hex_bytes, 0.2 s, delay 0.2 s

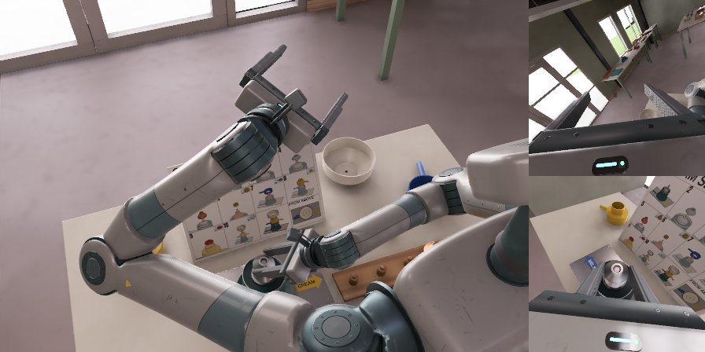R -20 1174 675, -65 70 28, 41 1 91, 57. L 72 610 727, 43 21 88, 78 41 -47, 128. Camera 2130, -1 77 63, 100 2 0

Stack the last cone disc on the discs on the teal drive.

7B57FF844800800800A28800800800800800800000
